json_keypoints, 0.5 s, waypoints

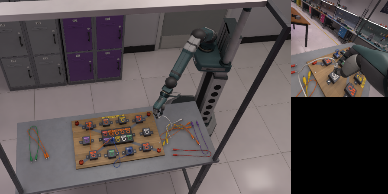R 460 634 196, -8 33 -94, 80 58 14, 5, tips 13 32 124, 16 61 125, 7 45 65. Base. Camera 755 1826 1846, -10 -63 -77, -99 4 10
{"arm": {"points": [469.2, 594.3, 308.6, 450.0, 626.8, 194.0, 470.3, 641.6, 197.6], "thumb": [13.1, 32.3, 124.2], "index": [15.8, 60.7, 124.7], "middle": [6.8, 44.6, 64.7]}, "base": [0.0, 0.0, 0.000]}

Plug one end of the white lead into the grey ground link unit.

{"arm": {"points": [523.9, 578.4, 235.2, 497.0, 652.4, 144.0, 516.6, 656.5, 143.8], "thumb": [14.1, 38.3, 123.2], "index": [16.0, 55.6, 124.0], "middle": [6.8, 44.6, 64.9]}}
